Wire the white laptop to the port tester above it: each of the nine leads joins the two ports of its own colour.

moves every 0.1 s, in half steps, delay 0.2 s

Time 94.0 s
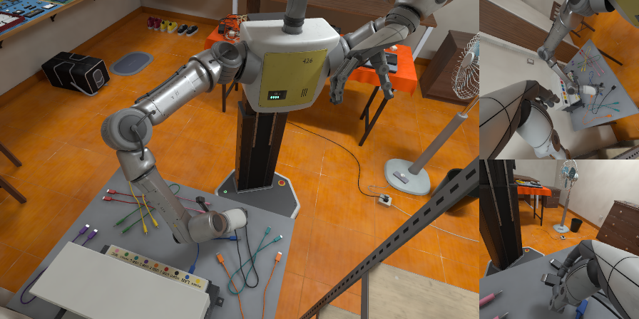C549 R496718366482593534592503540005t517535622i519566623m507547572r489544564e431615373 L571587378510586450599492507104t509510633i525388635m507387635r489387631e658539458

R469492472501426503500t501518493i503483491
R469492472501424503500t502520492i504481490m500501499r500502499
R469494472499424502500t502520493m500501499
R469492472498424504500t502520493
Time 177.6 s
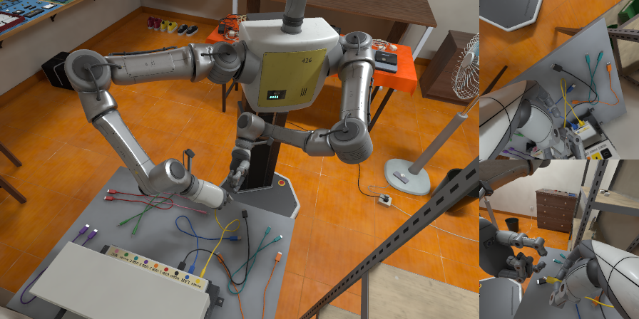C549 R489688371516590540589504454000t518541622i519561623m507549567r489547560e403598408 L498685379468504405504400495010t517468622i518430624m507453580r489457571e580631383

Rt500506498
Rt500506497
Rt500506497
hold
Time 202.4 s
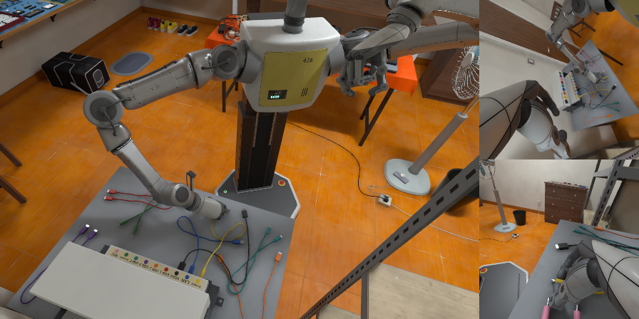C549 R486728384513590542592504461000t518539622i519564623m507548568r489547560e404624405 L571587378510586451599492507017t516472622i517426623m507453580r489456571e672563425

Rt499496500i499505500
Rt499496500i499504500
hold
R502496501t500498499
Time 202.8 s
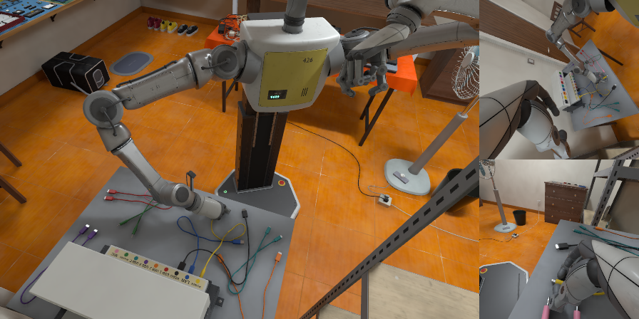C549 R486729384513590542592504461005t517536622i518567622m507548568r489547560e404624405 L571587378510586451599492507017t516472622i517426623m507453580r489456571e672563425

R500478500
R497460492t500499500m500500502r500499502
R484452458i500499501m500499506r500498505
R472454428m500500506r500499506
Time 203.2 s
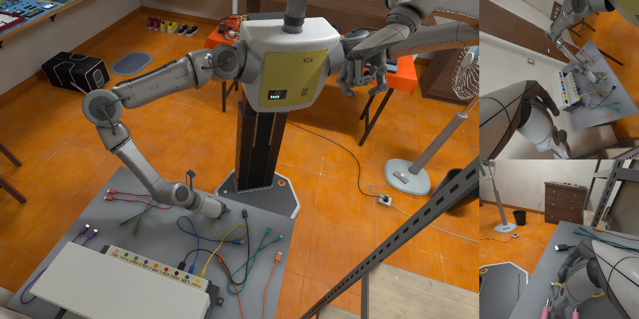C549 R485726383513590542592504461008t517534621i518568623m507548568r489547560e404622405 L571587378510586451599492507017t516472622i517426623m507453580r489456571e672563425

R472466428i500500501m499500507r500499506
R478476446m499500506r500499505
R490486473m500499504r500498504
Rm500500502
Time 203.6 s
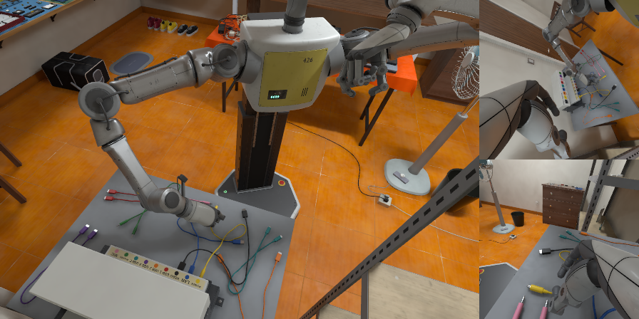C549 R480718371513590542592504461008t517534622i518568624m507548576r489545568e405617403 L571587378510586451599492507017t516472622i517426623m507453580r489456571e672563425

Rm500500502
Rr500500501
hold
Rt500499501
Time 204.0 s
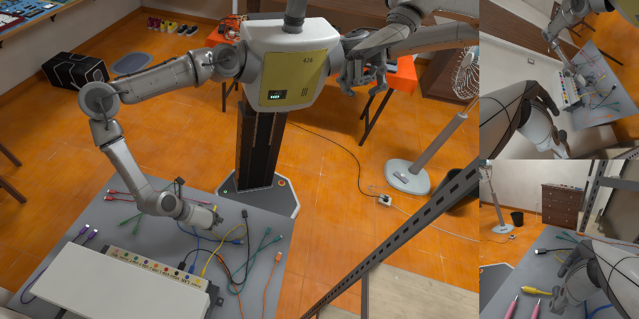C549 R479717368513590542592504461008t517534622i518569624m507547580r489543571e405616403 L571587378510586451599492507017t516472622i517426623m507453580r489456571e672563425

hold
hold
R504510526500496500500
R506524549500492500500
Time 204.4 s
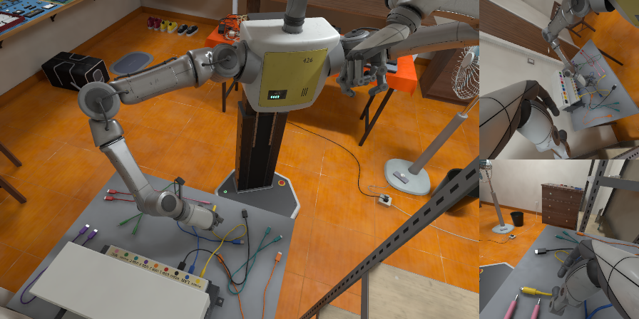C549 R479717368513590542592504461009t517533622i518569624m507547580r489543571e405616403 L571587378510586451599492507017t516472622i517426623m507453580r489456571e672563425

R508536563500490500500
R509542561498490499500
R507542543
R502536519500498500500
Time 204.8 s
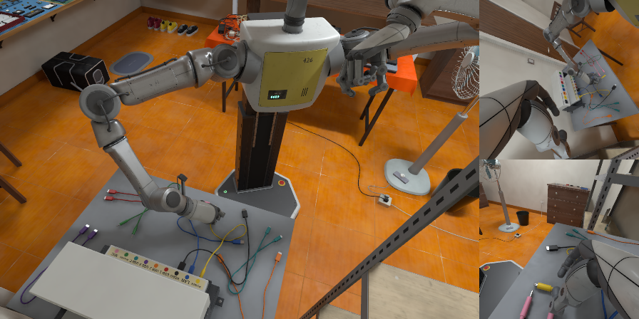C549 R480723378511590543594504466009t517533622i518569624m507547580r489543571e404618404 L571587378510586451599492507017t516472622i517426623m507453580r489456571e672563425

R500520504
hold
hold
Rt500501500
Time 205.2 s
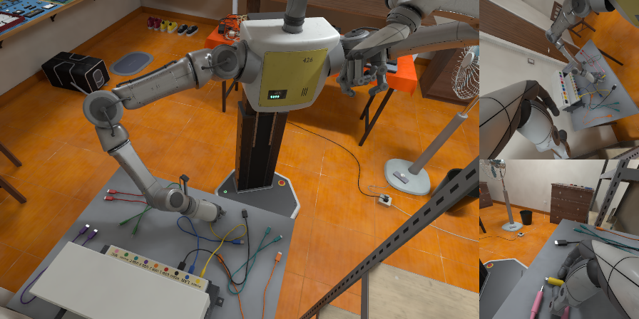C549 R481728381511590543595504468008t517533622i519568623m507547580r489543571e405623404 L571587378510586451599492507017t516472622i517426623m507453580r489456571e672563425

Rt500502500i499500501 Lt500499500i500502500
R501504503t501505500i500496501 Li500501500
R502504501 Lt500495499i501505498m500500499r500500499
Rt501504500 Lt500499500i500501500m500500501r500500501
Rt501504500i500496501 Lt500499500i500501500m500500501r500500501
Rt501504500 Lt500493498i501507498m500500498r500500498
